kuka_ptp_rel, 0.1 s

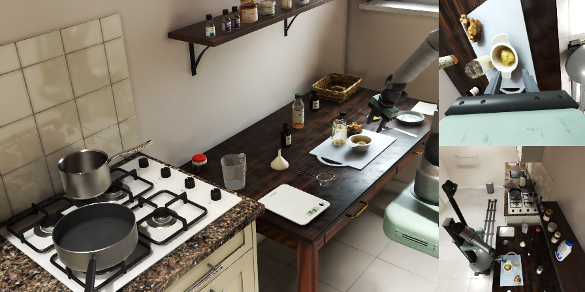R joints 82 27 44 125 -27 17 -96, 413 -300 146, 36 -9 -93, -91 20 -37, 44. Torso joints 495. Base. Camera -400 1461 1071, 61 -64 -47, -74 -67 -7

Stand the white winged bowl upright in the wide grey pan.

PTP_REL {A1 -1.56, A2 0.07, A3 -1.53, A4 0.02, A5 -0.39, A6 -0.73, A7 1.24}
